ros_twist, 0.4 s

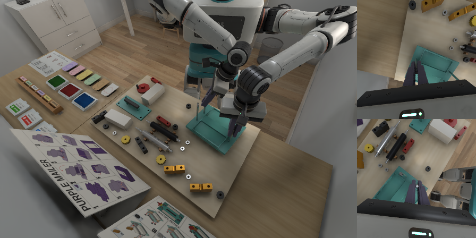R 406 -6 137, 0 -34 -94, -100 0 0, 8. L 538 117 133, -1 0 -100, 1 -100 0, 8. Base. Camera 895 16 681, -56 -17 -81, -22 97 -5

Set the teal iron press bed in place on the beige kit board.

right_twist: {linear: {x: -0.045, y: 0.026, z: -0.004}, angular: {x: 0.00, y: 0.00, z: -0.35}}
right_gripper: {position: 0.000}
left_twist: {linear: {x: -0.005, y: -0.025, z: -0.003}, angular: {x: 0.00, y: 0.00, z: -0.37}}
left_gripper: {position: 0.000}
cmd_vel: {linear: {x: 0.000, y: 0.000}, angular: {z: 0.000}}
